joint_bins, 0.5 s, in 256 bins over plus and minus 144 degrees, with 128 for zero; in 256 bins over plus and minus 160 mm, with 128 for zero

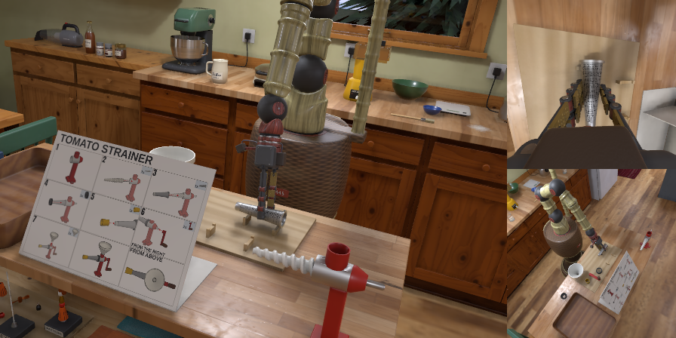R joints -1 -12 65 102 50 9 -141, 488 41 60, 31 12 -94, 95 4 32, 34. Torso joints 250. Base. Camera 1537 370 641, -87 -31 -39, -37 93 9

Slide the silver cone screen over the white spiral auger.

127 138 100 138 101 136 156 0 128 128 128 128
